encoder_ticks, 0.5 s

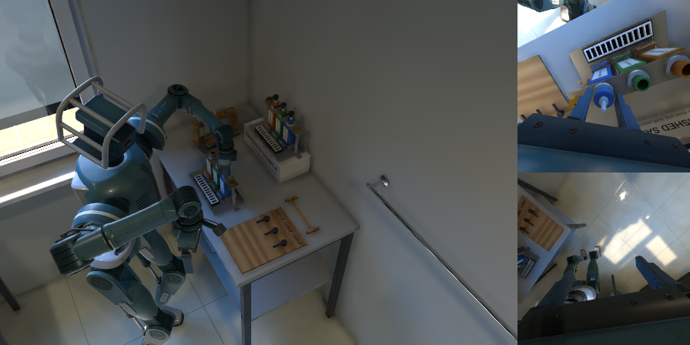R joints -9 134 36 95 -43 103 -151, 362 -317 518, 0 0 -100, 0 -100 0, 110. L joints 42 79 -51 126 -101 89 45, 338 335 160, 0 0 -100, -2 100 0, 41. Torso joints 452. Base. Camera 612 -1075 1640, -7 69 -72, 99 11 1
1945,3572,2454,3132,1555,3218,328,110,2530,2946,1471,3480,899,3055,2563,41,452,0,0,2048

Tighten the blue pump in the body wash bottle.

1945,3572,2454,3132,1555,3217,328,110,2521,2941,1483,3481,897,3064,2876,21,452,0,0,2048
